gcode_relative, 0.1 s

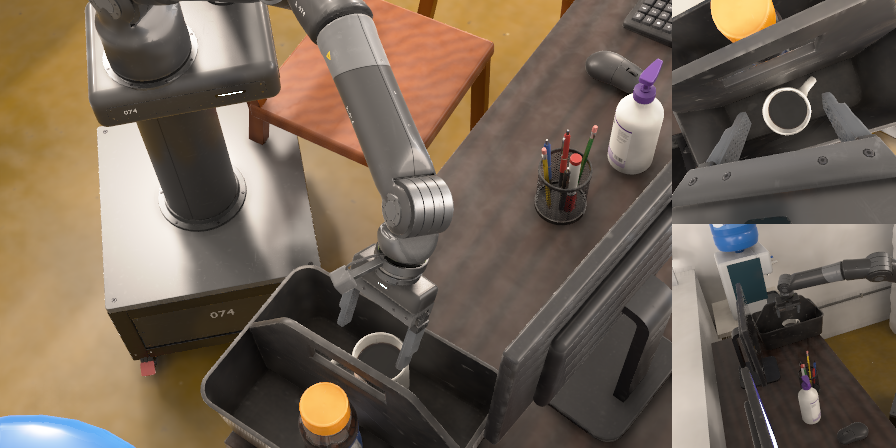R 760 289 159, 28 -34 -90, -78 -63 0, 93. Camera 1439 243 1467, -55 2 -83, 16 98 -9

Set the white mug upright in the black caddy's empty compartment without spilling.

G91 G1 X-8.9 Y2.5 Z16.4 A0.0 B0.0 C0.0 S109.7
